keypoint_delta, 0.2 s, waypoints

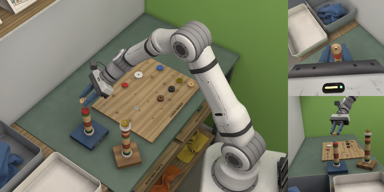R -228 1137 963, -71 64 -30, -40 -1 92, 30. Base. Camera 2175, 0 76 65, 100 0 0

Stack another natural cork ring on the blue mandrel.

R500526500488500528512501472
